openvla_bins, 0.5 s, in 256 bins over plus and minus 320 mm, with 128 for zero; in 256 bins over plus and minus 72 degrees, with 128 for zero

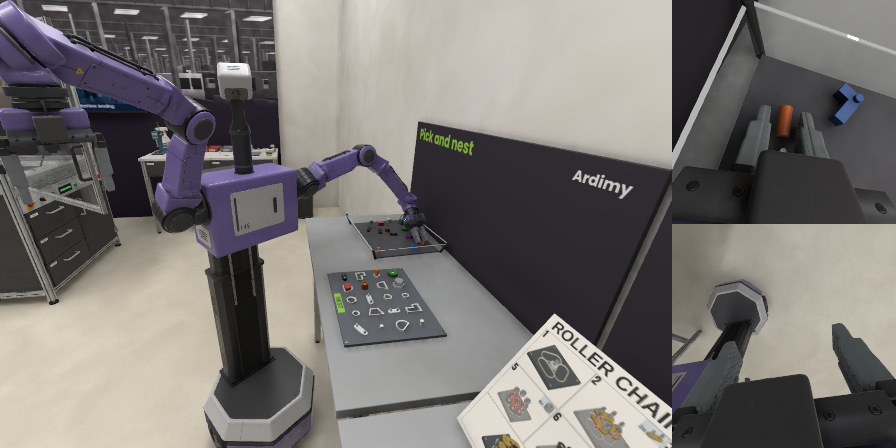R -436 -58 496, -2 92 39, -71 26 -65, 94. L 397 74 1406, 24 91 -33, -93 12 -34, 28. Base. Camera 1515, 1 -92 -39

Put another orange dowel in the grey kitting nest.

128 128 128 128 128 128 255 128 128 128 128 129 128 1 128 128 128
